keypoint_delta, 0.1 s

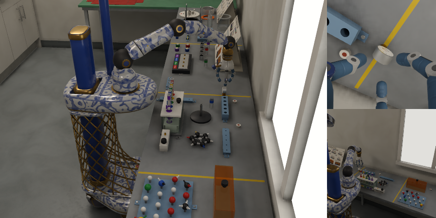R 359 1066 1915, -1 100 0, 7 0 100, 51, tips 0 -33 146, 29 17 147, -29 17 147. Base. Camera 1173, -1 55 83, 100 1 0

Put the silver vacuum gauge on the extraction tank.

R502505501500500497501499506t500500500i501500500m499500500 B500500500
